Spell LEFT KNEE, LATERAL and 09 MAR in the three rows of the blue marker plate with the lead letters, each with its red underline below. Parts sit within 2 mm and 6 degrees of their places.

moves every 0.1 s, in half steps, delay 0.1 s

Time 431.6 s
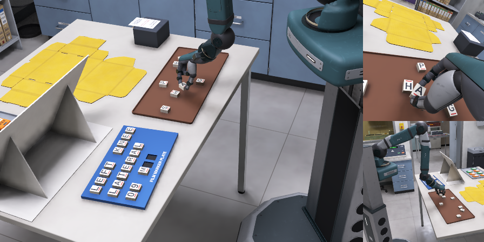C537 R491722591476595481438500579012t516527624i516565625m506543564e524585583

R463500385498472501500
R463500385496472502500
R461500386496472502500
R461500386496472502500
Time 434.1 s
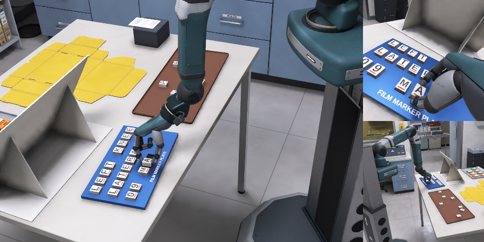C537 R465727504492593463403501524012t516527624i516565625m506544563e512593523

R501502502
hold
hold
R500500500t501510498i501491498m500501500
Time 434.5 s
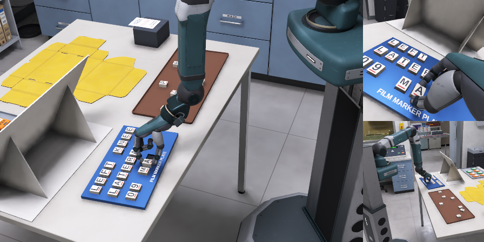C537 R465728504492593463403501524012t516527624i516565625m506544563e512594523

Rt500503499i500497499m500501500
Rt500499500i500501500m500499500
Rt500497500i500503500m500499500
Rt500495500i500505500
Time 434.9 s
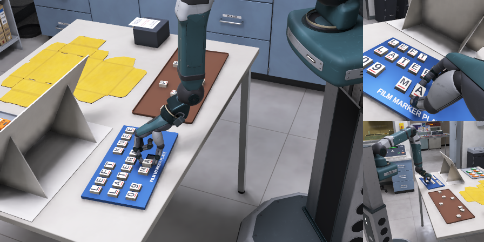C537 R465728504492593463403501524015t515526624i515567625m506544563e512594523

Rt500496500i500504500
hold
hold
R500498500
R500482500i500501500
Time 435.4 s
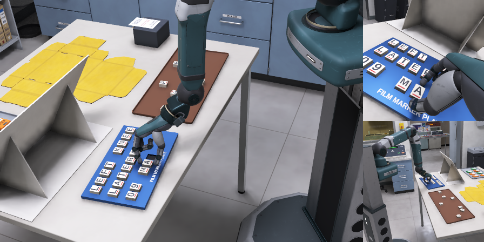C537 R465728504492593463403501524020t515522624i516571625m506544563e512594523

R500468504m500500503
R505474526500504500500m500499506
R509488553500510500500m500498507
R513494582502516499500m500500506
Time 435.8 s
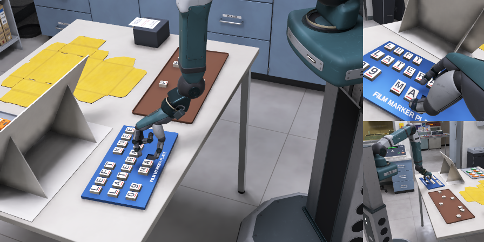C537 R466724508491593463404501526021t515522624i515571625m506543567e513589525

R517496604502520499500m500501505
R520498616502522499500m500501504
R521500620504524498500
R521500620504524498500
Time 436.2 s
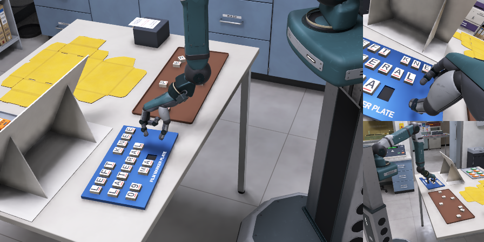C537 R469723530486593467409501541021t515522624i516572625m506543573e512587537

R521500618504524500500
R520500616504524498500
R519500614504524498500
R519500614504524498500
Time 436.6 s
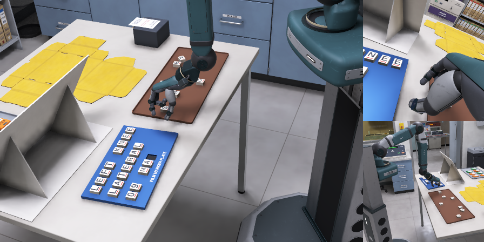C537 R473723555481594472418500557021t515522624i516572625m506543574e513586554

R518500617504524498500
R516500618504524498500
R516500618503524497500
R517500620503524497500
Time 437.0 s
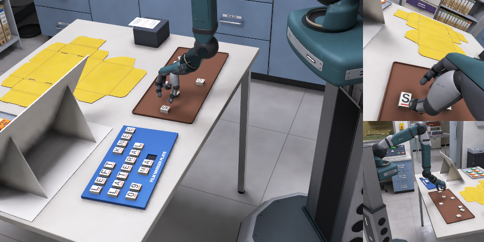C537 R476723580477595477429500571021t515522624i516572625m506543574e517586570

R519500623504524498500
R521500629504524498500
R521500633503524497500
R524500636503522497500
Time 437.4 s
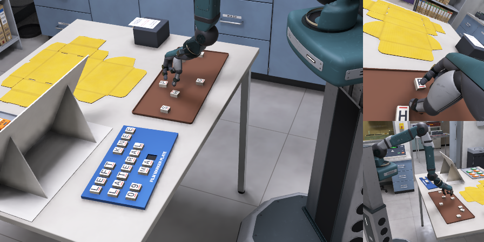C537 R479723603476595482441500581021t515522624i516572625m506543574e524587584

R526498640504522498500
R529500641502522499500
R531502635501522497500
R530508614501516497500
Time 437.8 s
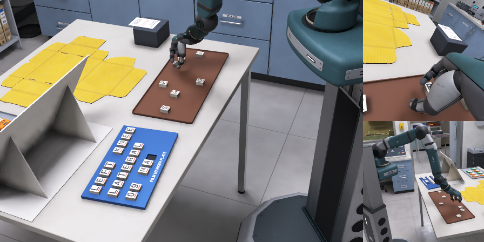C537 R485723636475596488457500590021t515522624i516572625m506543574e532589597

R527510589502512499500
R519510557502508499500
R510506533
hold
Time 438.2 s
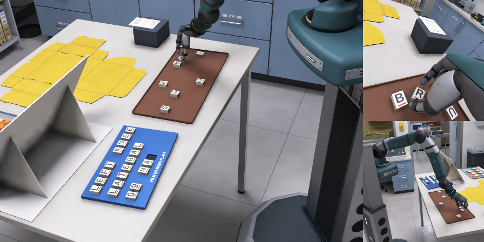C537 R489725652475596490465500594021t515522624i516572625m506543574e538594605

R503500503
hold
hold
R501516502t500505500i500496500
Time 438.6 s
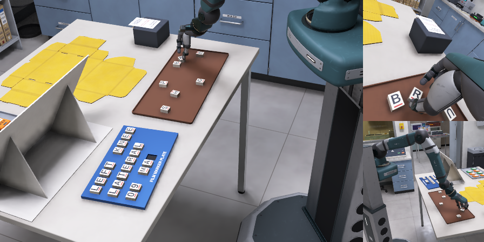C537 R490725653475596491465500594021t515522624i516572625m506543574e539595605

R501530502
R500522500i500495500
Rt500504500i500495500
Ri500495500
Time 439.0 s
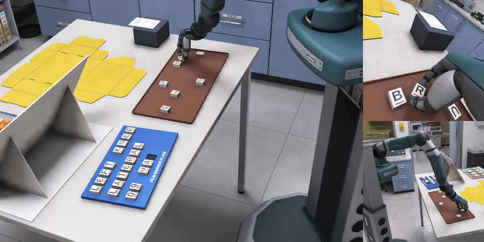C537 R490729654475596491465500594015t516526624i516568625m506543574e538598606

R502496499t500501499i500498499
R500478500t500506498i500493498m500500498
R498458496t500512497i501489497m500500497
R492462468501496502500t501513497i502489497m500500497
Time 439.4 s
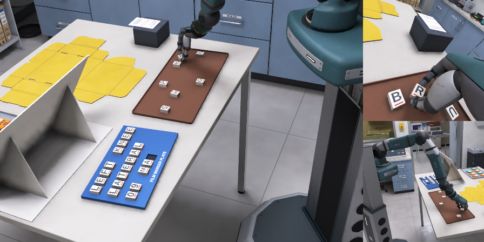C537 R490726654475596491465500594013t515527624i515566625m506543573e538597606

R484482435498490501500t501513497i502488497m500500497
R474494398498484501500m500500497
R469496369499480503500m500500497
R470498356499478503500m500500497
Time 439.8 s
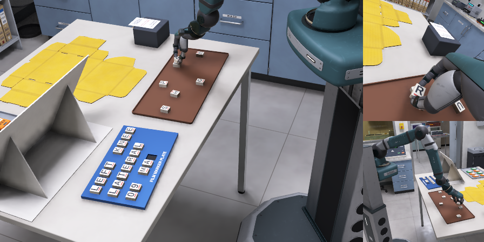C537 R486722640475596489459500591012t515528624i516565625m506544569e535590600

R473500352499476503500
R473500354496476502500m500500497
R475500358496476502500
R478500363497474503500
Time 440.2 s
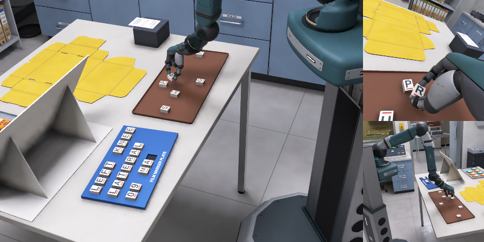C537 R481722606476596483442500581012t515528624i516565625m507544566e526586587

R479500367499474503500m500501498
R482500372496474502500
R481500375496476502500
R481502375496474502500
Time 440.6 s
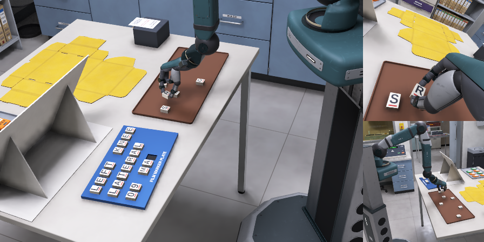C537 R477722578479595478427500569012t515528624i516565625m507545563e519585573

R481502377496474502500
R482500378496474502500
R480500379496474502500
R480500377496474502500
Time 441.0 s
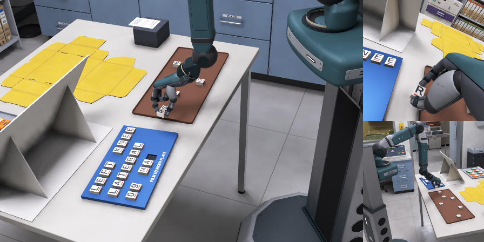C537 R474722556482595473417500556013t515528624i516565625m507545563e514585556

R480500377496474502500
R480500379496476502500
R480502384496478500500
R485508404497482499500
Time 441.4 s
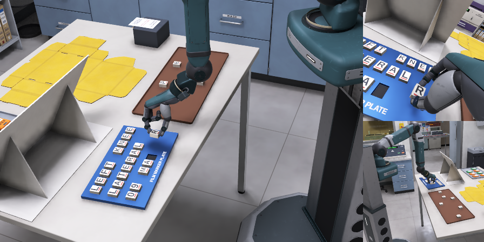C537 R469722527487594467407500537013t515528624i516565625m507545563e512586539

R489512426498486501500
R491508451498490501500
R497506473
R499502487500498500500
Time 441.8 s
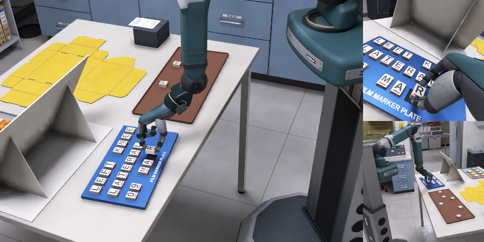C537 R467724513491593465404501528013t515528624i516565625m507545563e512589529

hold
hold
hold
R500510500498502501500
R503518501
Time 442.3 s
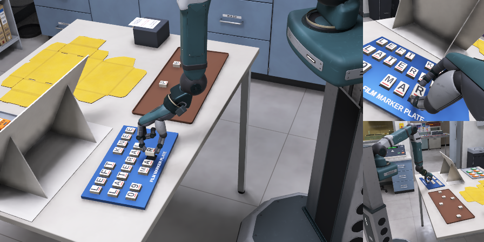C537 R467724512491593465404501527013t515528624i516565625m507545563e512589528

R501514502498502501500
R500508500
R500506500
R500508500
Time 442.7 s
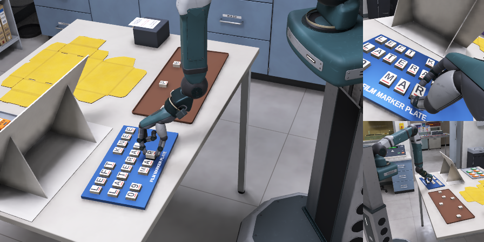C537 R467727512490593464404501528013t515528624i516565625m507545563e511592528

hold
hold
hold
Rt501509498i501491498
Rt500503499i500497499
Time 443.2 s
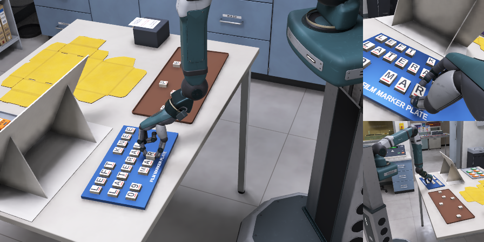C537 R467728512490593464404501528013t515528624i516565625m507545563e511593528

Rt500499500i500501500
Rt500497500i500503500
Rt500496500i500504500
hold
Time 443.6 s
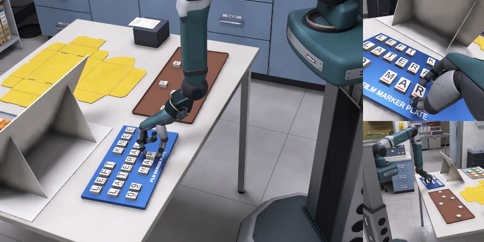C537 R467728512490593464404501528016t515525624i515568625m507545563e511593528

Ri500503500m500500501
hold
R500498500
R500484500m500499505
R500470500t500499500m500500506
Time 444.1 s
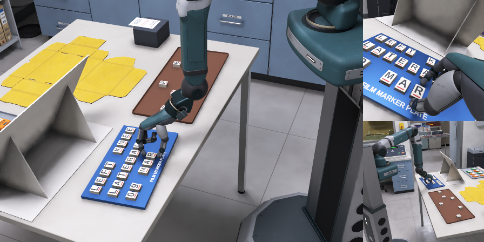C537 R467728512490593464404501528020t515523624i515571625m507545564e511593528

R500476500m500500506
Rm500500505
Rm500499504
Rm500500502
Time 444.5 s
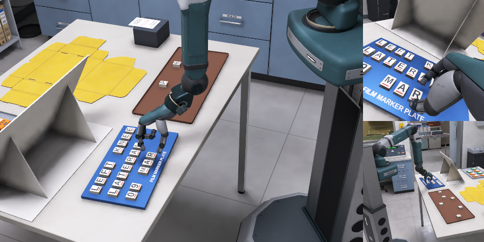C537 R467724512490593464404500528021t515522624i515572625m507544570e512589528

R503498501t501493501i500506500m500500502
R511484504t501482501i500518500
R520468506t500471500i500528500
R535450508t500474499i500524499
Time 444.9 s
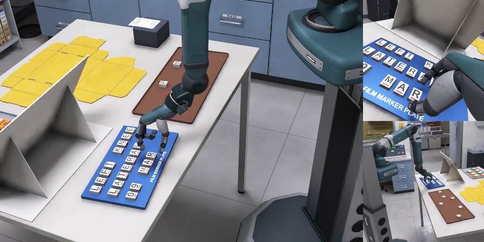C537 R468724512490593464404501528026t515518624i515575626m507544574e513587528

R547438512t500483497i500516497
R554430513t500493498
R556426512500502500500
R553428511
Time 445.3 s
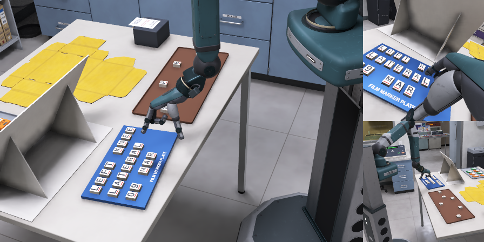C537 R477710515489593465404500529069t515489623i515603625m507544574e519574530

R548436509
R536452508
R524468505
R512484501
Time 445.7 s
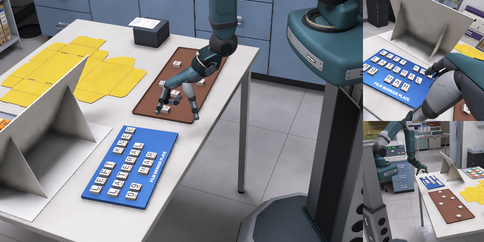C537 R487696518489593464404500530070t515488623i515602625m507544574e528561532

hold
hold
hold
hold
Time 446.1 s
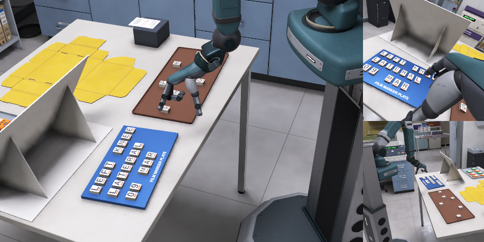C537 R489694518489593465404500530070t515488623i515602625m507544574e530558532

hold
hold
hold
hold
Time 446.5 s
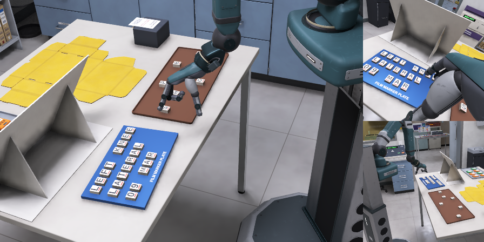C537 R489694518489593465404500530070t515488623i515602625m507544574e530559532

hold
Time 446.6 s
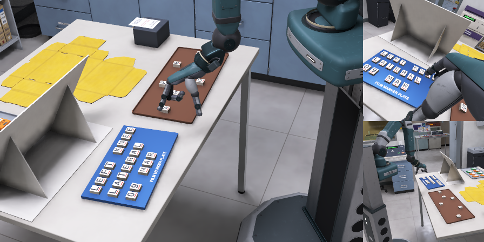C537 R489694518489593465404500530070t515488623i515602625m507544574e530559532

hold
hold
hold
hold
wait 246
done
